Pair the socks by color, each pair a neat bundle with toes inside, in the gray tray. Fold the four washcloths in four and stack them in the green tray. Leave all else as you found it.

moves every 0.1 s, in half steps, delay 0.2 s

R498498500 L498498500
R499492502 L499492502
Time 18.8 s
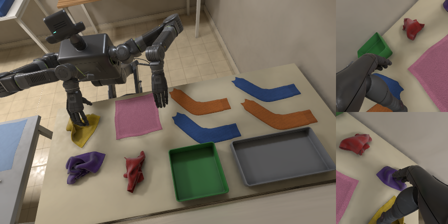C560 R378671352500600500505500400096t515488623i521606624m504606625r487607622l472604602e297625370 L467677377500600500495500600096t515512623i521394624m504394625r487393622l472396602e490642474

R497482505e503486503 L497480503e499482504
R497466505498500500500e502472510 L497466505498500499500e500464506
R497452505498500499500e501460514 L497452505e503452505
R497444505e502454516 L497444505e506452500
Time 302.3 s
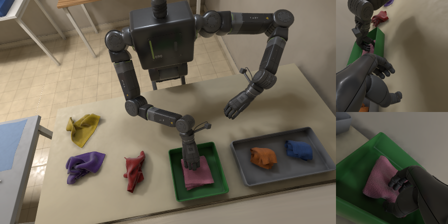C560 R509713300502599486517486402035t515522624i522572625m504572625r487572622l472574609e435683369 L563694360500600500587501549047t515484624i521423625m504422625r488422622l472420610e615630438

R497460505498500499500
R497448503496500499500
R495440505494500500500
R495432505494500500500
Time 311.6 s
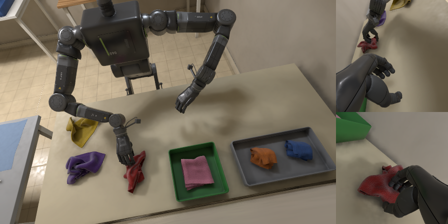C560 R427717306510592463523462411033t515523624i521572625m504571625r487571622l472573609e342665368 L501694372500600500588501548047t515484624i521423625m504422625r488422622l472420610e554630450

Rt500505499i500496499m500498499r500495500l501497500
Rt501518495i500490497m500494498r500495500l501496500
Rt502527490i500484495m500491497l500496500
Ri500487497
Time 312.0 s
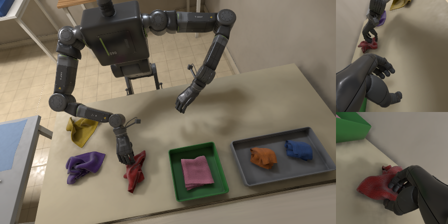C560 R427717306510592463523462411024t516528624i521568625m504567625r488565621l472567609e342665368 L501694372500600500588501548047t515484624i521423625m504422625r488422622l472420610e554630450

Rt501510496i500493498r500497500l500497500
Rt500504499i499495499m500497500
Rt500500501i499497500r500497500l500497500
R496500501502500500500t499497501i500498500m500498500
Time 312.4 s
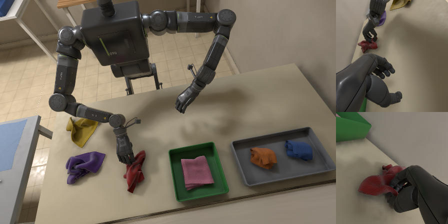C560 R427717306509593463523462410003t516543620i521560624m504561624r488561621l472563609e342665368 L501694372500600500588501548047t515484624i521423625m504422625r488422622l472420610e554630450

R496502499t500496501i500499500m500498500r500498500l500498500
Rt500505499i500495499m500496500r500498500
Rt502517493i499489496m501493498
R498500500t503523489i499486495m501492497l500499500
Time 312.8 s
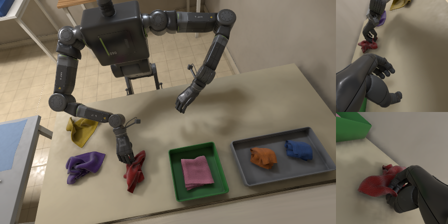C560 R427717306510593464523463410006t516539622i521560624m504561624r488558622l472560609e342665368 L501694372500600500588501548047t515484624i521423625m504422625r488422622l472420610e554630450

Rt503522489m501492497r500499500l500498500
Ri500486495r500499500
Rt503522490r500499500
Rt503522489i500485494m500492497r500498500
R498500499t503523489l500499500
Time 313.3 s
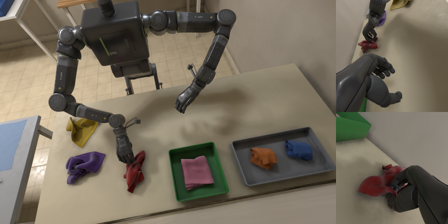C560 R427717306510593464523463410002t516542621i521559624m505559625r488556622l472557609e342665368 L501694372500600500588501548047t515484624i521423625m504422625r488422622l472420610e554630450

Ri499484494m500491497
R500498498
hold
Rr500499500l500499500
Rm500491496
Rt502524488i498484494
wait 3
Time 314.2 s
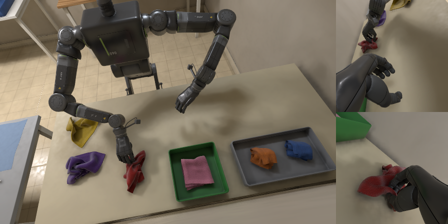C560 R427717306509593464523463410001t516542622i522559625m504558625r488553622l472555609e342665368 L501694372500600500588501548047t515484624i521423625m504422625r488422622l472420610e554630450

hold
R496490501
R497480503
R497470503
R497464505i500483493
R499458504
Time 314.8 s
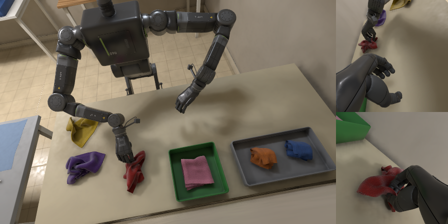C560 R427715306510593464523463410001t516542622i520559625m504557625r488553622l472555609e341664368 L501694372500600500588501548047t515484624i521423625m504422625r488422622l472420610e554630450

R498460507e495480489
R497466505
R497474505
R499484502
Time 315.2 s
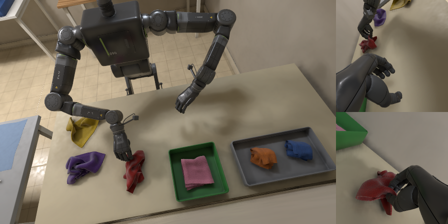C560 R427708307510593464523463410001t516542622i521559625m504557625r488553622l472555609e340662367 L501694372500600500588500548047t515484624i521423625m504422625r488422622l472420610e554630450

hold
hold
R498484500 L497494497500496502500
R496470501498500500500 L496488493501492504500
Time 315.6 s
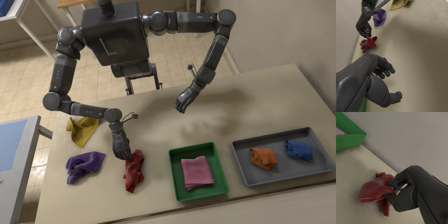C560 R427705308509593464523463410001t516542622i521559625m504557625r488553622l472555609e339660366 L501694372500600500588501548047t515484624i521423625m504422625r488422622l472420610e554630450

R494454501 L493484489501488506500
R494450501498502500500 L493482489502486508500
R494440501e493472489 L493480487502484510500
R494434501498502499500e493468487 L492478485502482510500
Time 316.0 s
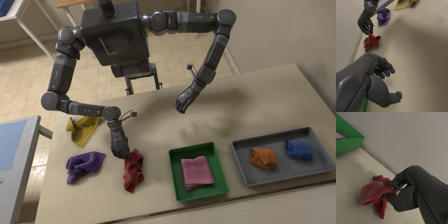C560 R426700308509593463523462410001t516542622i521559625m504557625r488553622l472555609e338658365 L500693371497600500585502552047t515484624i521423625m504422625r488422622l472420610e554630450

R492430502e493466487 L492476483502482510500
R492428502498502500500e493468489 L489476482502482510500
R492422502498502500500e495466489 L491474482503480512500
R492422502498502499500e495466489 L489476482503478512500
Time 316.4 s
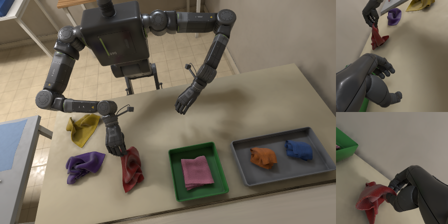C560 R425688308509592462522461411001t516542622i521559625m504557625r488553622l472555609e337653363 L499689368490600502578507562047t515484624i521423625m504422625r488422622l472420610e554629450

R493424504498502499500e495464489 L491476482503478512500
R491426504 L489476482502480510500
R490428502496502501500 L489476482502480510500
R488432503 L488480484503480512500t500503500i500498500m500498500r500498500l500498500
